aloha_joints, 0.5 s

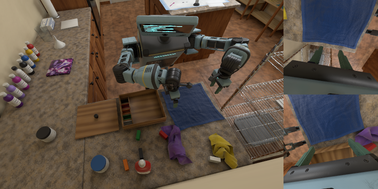R joints 137 19 -85 78 110 -99 -25, 538 -60 1060, -7 14 -99, 100 -4 -7, 110. L joints 141 39 -89 90 106 -104 -37, 533 218 1062, 0 0 -100, -100 1 0, 50. Torso joints 362. Base. Camera 963 -300 1763, -57 7 -82, 19 98 -5
[2.454, 0.677, -1.556, 1.567, 1.854, -1.809, -0.653, 0.46, 2.383, 0.336, -1.475, 1.360, 1.925, -1.720, -0.435, 1.00, 0.362, 0.000, 0.000, 0.000]

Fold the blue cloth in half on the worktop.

[2.453, 0.677, -1.556, 1.567, 1.855, -1.809, -0.652, 0.46, 2.454, 0.246, -1.584, 1.286, 1.897, -1.735, -0.488, 1.00, 0.363, 0.000, 0.000, 0.000]
